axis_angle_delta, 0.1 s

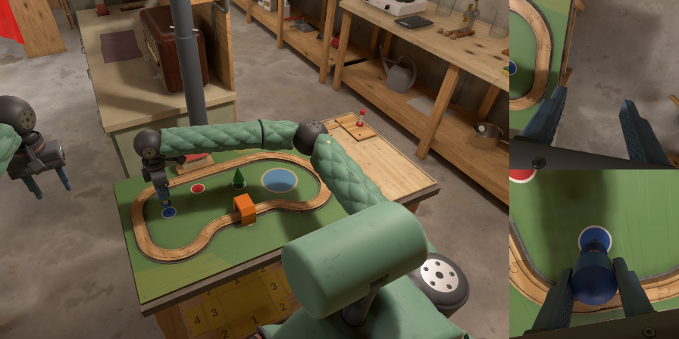R 748 227 116, 0 0 -100, -100 0 0, 39. L 620 479 364, 0 0 -100, -1 100 0, 54. Base. Camera -121 265 965, 67 -29 -68, -41 -91 -2

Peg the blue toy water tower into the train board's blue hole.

right position: 0.0 0.0 -1.8; rotation: 0.76 -0.23 0.61 0.1; gripper: 2.5
left position: 0.0 0.0 0.0
base: 0.0 0.0 0.0
